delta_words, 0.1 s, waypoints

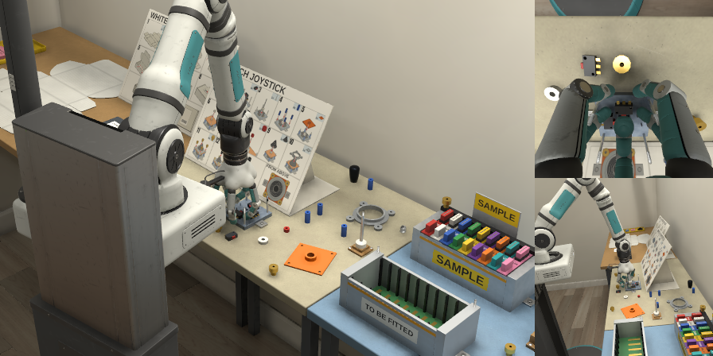R -75 1206 1826, 0 100 0, 17 0 98, 40, tips 0 -35 147, 33 -10 147, 17 23 147, 12 -17 93, -27 -9 147. Base. Camera 2034, 0 52 86, 100 0 0

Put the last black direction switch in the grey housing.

R right 1 up 33 away 1 tipaway 0 open 1t500501500i500500500m500500501r500500500l500500500 B500500500
